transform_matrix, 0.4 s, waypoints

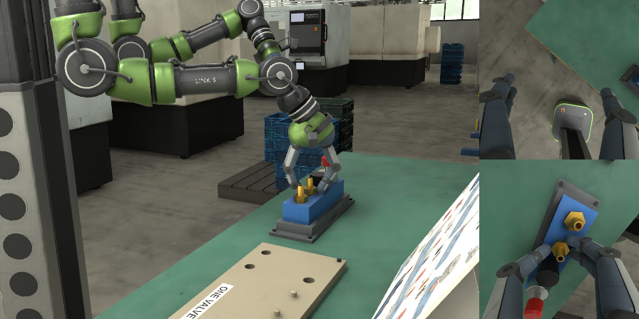R 518 -163 80, 0 0 -100, -100 2 0, 24, tips 0 -21 146, 12 20 147, -12 20 147. L 507 236 219, 37 7 -93, 8 -100 -4, 126, tips 0 75 145, 12 -74 147, -12 -74 147. Base. Camera 376 -1107 397, 0 97 -26, 100 -1 -3
right matrix: -0.017 -1.000 -0.003 0.518 -1.000 0.017 0.002 -0.163 -0.002 0.003 -1.000 0.080; gripper: 0.024; thumb: 0.000 -0.021 0.146; index: 0.012 0.020 0.147; middle: -0.012 0.020 0.147
left matrix: 0.925 0.083 0.370 0.507 0.061 -0.996 0.071 0.236 0.375 -0.043 -0.926 0.219; gripper: 0.126; thumb: 0.000 0.075 0.145; index: 0.012 -0.074 0.147; middle: -0.012 -0.074 0.147
base: 0.000 0.000 0.000

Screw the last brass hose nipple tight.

right matrix: -0.294 -0.956 -0.004 0.517 -0.956 0.294 0.002 -0.163 -0.001 0.004 -1.000 0.080; gripper: 0.002; thumb: 0.000 -0.003 0.138; index: 0.012 0.006 0.142; middle: -0.012 0.006 0.142
